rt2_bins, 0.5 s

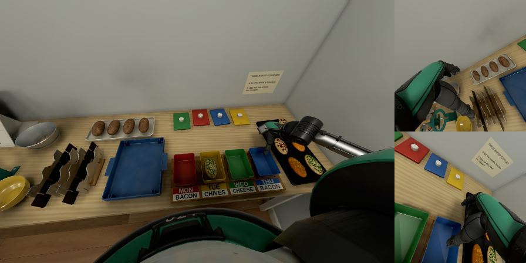R 345 -369 136, -1 1 -100, 95 -31 -1, 64, tips 15 -7 124, 15 100 125, 6 43 74, -10 41 66, -21 39 60. L 444 400 484, -1 0 -100, -100 0 1, 96, tips 15 12 123, 21 -106 124, 4 -106 125, -13 -107 122, -28 -104 102. Base. Head -12 50. Camera 79 -16 608, 62 -13 -77, -21 -98 0

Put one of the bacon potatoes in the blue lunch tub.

0 138 42 126 127 126 56 84 128 128 128 128 128 128 128 128 128 128 128 128 128 128 128 128 128 128 128 128 128 0 128 128 128 128 128 128 128 128 128 128 128 128 128 128 128 128 128 128 128 128
